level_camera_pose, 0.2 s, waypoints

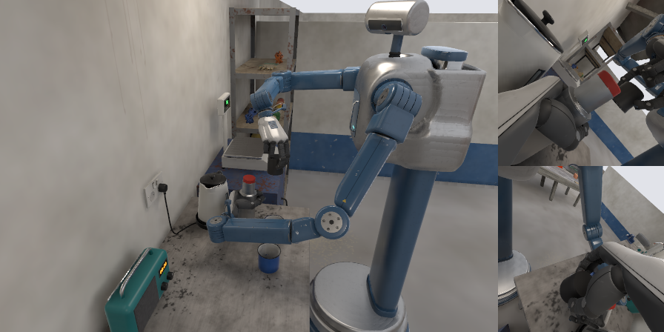R 124 577 1235, -1 100 1, 40 1 -92, 61, tips 20 23 177, 34 104 178, 9 107 178, -15 61 79, -32 59 72. L 54 725 1182, 91 2 42, 42 5 -91, 0, tips 21 -46 170, 29 -72 173, 6 -64 170, -16 -69 170, -37 -120 156. Camera 869, 0 44 90, 100 0 0
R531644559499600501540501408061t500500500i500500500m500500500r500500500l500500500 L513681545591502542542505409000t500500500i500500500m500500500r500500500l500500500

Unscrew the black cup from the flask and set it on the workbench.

R535652561500600500523500403047t502528495i498486497m501486496r500501501l501500500 L514682545591501542542505409000t502472492i499521491m500501499r500503498l501500500
